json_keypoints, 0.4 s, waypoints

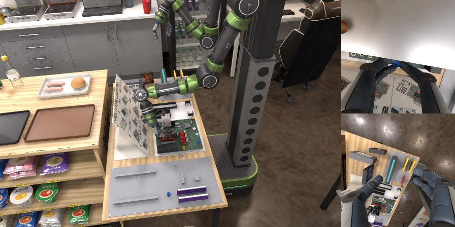R 391 -316 345, 0 0 -100, -91 -41 0, 65, tips 0 -42 145, 12 40 146, -12 40 146. L 491 278 59, -24 -2 -97, -9 100 0, 4, tips 0 10 146, 12 -11 147, -12 -11 146. Base. Camera 493 1291 1068, -6 -75 -65, -99 11 -4
{"right": {"points": [391.5, -316.3, 464.7, 430.4, -298.9, 344.7, 352.6, -333.7, 344.7], "thumb": [0.0, -41.9, 145.4], "index": [11.5, 40.4, 146.5], "middle": [-11.5, 40.4, 146.5]}, "left": {"points": [519.9, 281.1, 175.9, 489.9, 290.2, 59.4, 492.1, 266.1, 59.5], "thumb": [0.0, 10.3, 145.6], "index": [11.5, -11.1, 146.7], "middle": [-11.5, -11.1, 146.3]}, "base": [0.0, 0.0, 0.000]}

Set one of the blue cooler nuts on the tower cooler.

{"right": {"points": [391.3, -316.3, 464.7, 430.4, -298.9, 344.8, 352.4, -333.7, 344.7], "thumb": [0.0, -42.4, 145.1], "index": [11.5, 40.7, 146.5], "middle": [-11.5, 40.7, 146.5]}, "left": {"points": [520.1, 280.9, 168.7, 490.5, 287.9, 52.2, 492.3, 268.0, 52.3], "thumb": [0.0, 1.7, 142.3], "index": [11.5, -3.2, 143.7], "middle": [-11.5, -4.1, 143.4]}, "base": [0.0, -0.1, 0.000]}
